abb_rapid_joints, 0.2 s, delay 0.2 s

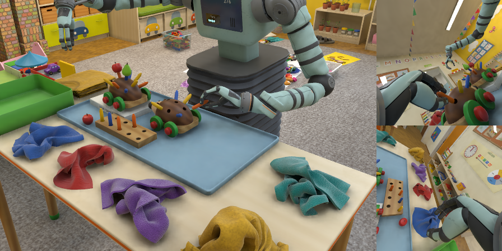R joints 77 56 -37 79 108 -90 21, 638 -215 267, -1 0 -100, 77 64 0, 32, tips 13 17 105, 20 61 105, 5 62 106. L joints -4 29 -2 115 131 -46 -67, 419 165 96, 46 -73 -51, -40 34 -85, 6, tips 13 -30 104, 20 -48 106, 5 -48 105. Torso joints 192. Base. Camera 1284 852 609, -66 -58 -47, -65 76 -1
T_ROB_R: MoveAbsJ [77.0,55.8,-36.7,78.8,107.7,-90.4,21.4], vmax, fine, tool0;
T_ROB_R: g_MoveTo 31.7;
T_ROB_R: Set_thumb [12.7,17.2,104.7];
T_ROB_R: Set_index [20.1,61.5,105.2];
T_ROB_R: Set_middle [5.1,61.5,105.8];
T_ROB_L: MoveAbsJ [-3.6,28.8,-2.4,115.2,131.2,-45.8,-67.2], vmax, fine, tool0;
T_ROB_L: g_MoveTo 5.7;
T_ROB_L: Set_thumb [12.7,-30.1,104.0];
T_ROB_L: Set_index [20.2,-48.4,105.6];
T_ROB_L: Set_middle [5.3,-48.3,104.7];
Set_torso [192.0];
Set_base [0.0,0.0,0.0];

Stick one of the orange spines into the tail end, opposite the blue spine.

T_ROB_R: Set_thumb [12.9,17.3,104.7];
T_ROB_R: Set_index [20.1,60.8,105.1];
T_ROB_R: Set_middle [5.1,61.6,105.7];
T_ROB_L: MoveAbsJ [-1.7,28.0,-3.8,113.4,130.5,-46.0,-67.5], vmax, fine, tool0;
T_ROB_L: g_MoveTo 0.0;
T_ROB_L: Set_thumb [13.4,-33.3,103.1];
T_ROB_L: Set_index [19.5,-46.5,104.4];
T_ROB_L: Set_middle [5.2,-47.0,104.1];
Set_base [0.0,-0.2,0.0];
